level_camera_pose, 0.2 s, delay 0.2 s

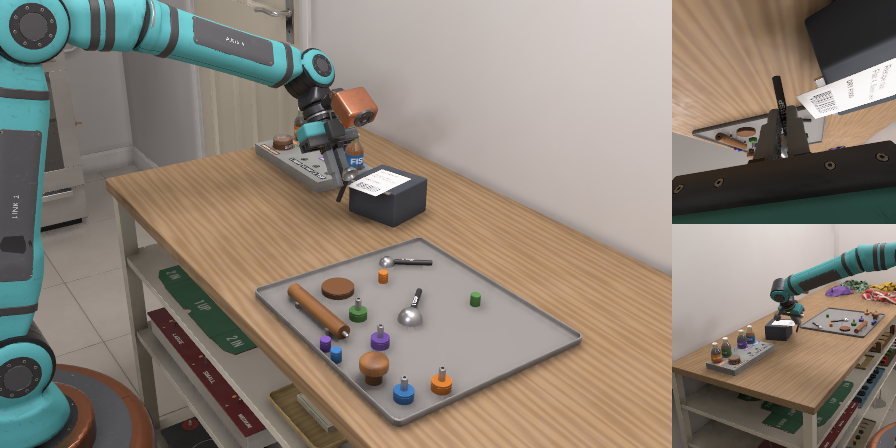R 13 586 1393, 30 81 -50, 86 0 52, 8. Base. Camera 680, 0 44 90, 100 0 0
R503647598530581450586500552008 B500500500

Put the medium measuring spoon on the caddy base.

R493643632568559457553500585000
